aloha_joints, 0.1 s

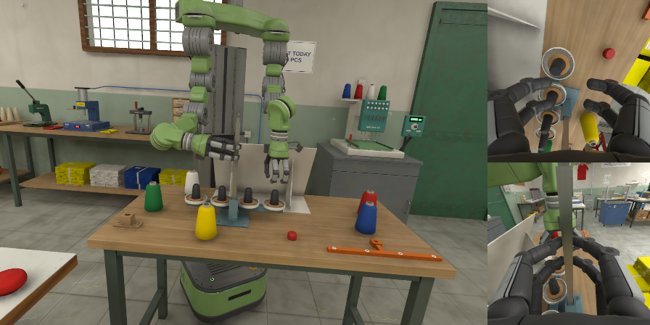R joints 39 -23 44 65 -139 119 135, 467 -194 265, 52 84 -14, 85 -53 -2, 8, tips 18 -13 146, 18 11 146, -18 11 146, -18 -13 146. L joints -30 15 37 42 142 116 -28, 519 -59 161, -1 0 -100, 94 -34 0, 47, tips 18 32 130, 18 -31 131, -18 -32 131, -18 31 131. Torso joints 835. Base. Camera 1230 -596 452, -84 48 -25, 48 88 6
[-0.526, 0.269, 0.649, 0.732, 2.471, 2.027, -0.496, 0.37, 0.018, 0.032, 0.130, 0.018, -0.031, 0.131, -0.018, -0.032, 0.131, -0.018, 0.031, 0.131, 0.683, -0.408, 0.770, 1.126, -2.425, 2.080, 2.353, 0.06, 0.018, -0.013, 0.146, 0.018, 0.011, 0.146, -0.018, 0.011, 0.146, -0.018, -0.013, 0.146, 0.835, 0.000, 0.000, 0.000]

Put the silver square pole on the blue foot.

[-0.526, 0.269, 0.649, 0.732, 2.471, 2.027, -0.497, 0.37, 0.018, 0.031, 0.131, 0.018, -0.031, 0.131, -0.018, -0.031, 0.131, -0.018, 0.031, 0.131, 0.683, -0.402, 0.759, 1.115, -2.424, 2.076, 2.337, 0.00, 0.018, 0.002, 0.138, 0.018, -0.013, 0.134, -0.018, -0.012, 0.134, -0.018, 0.011, 0.134, 0.835, 0.000, 0.000, 0.000]
